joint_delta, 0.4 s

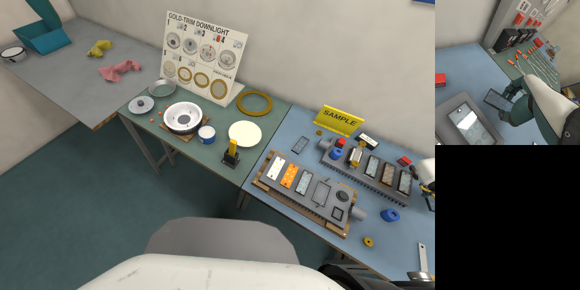R joints -4 61 78 25 -83 99, 305 -710 54, 0 0 -100, -23 -97 0, 29, tips 15 22 124, 24 66 126, 6 67 125, -10 41 57, -22 41 52. Torso joints 376. Base. Camera 72 -3 646, 56 4 -83, 7 -100 -1

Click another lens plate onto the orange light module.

R432535703513475490485t500512498i499494498m500495498r499501500l500501499 B500500500
